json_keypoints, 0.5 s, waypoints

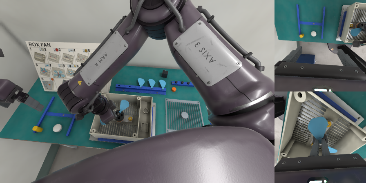R 357 22 101, 5 -25 -97, 98 19 0, 9. L 400 287 298, 0 -1 -100, -42 -91 0, 110. Base. Camera 121 -19 650, 51 -17 -85, -32 -95 0
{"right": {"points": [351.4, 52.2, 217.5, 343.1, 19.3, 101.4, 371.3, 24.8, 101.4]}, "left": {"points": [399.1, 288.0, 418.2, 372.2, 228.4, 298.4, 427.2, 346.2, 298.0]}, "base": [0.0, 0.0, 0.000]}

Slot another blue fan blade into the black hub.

{"right": {"points": [351.4, 51.6, 203.9, 347.4, 19.7, 87.8, 367.1, 23.5, 87.8]}, "left": {"points": [399.4, 287.6, 418.0, 372.4, 228.1, 298.2, 427.4, 345.9, 297.9]}, "base": [0.0, -0.1, 0.000]}
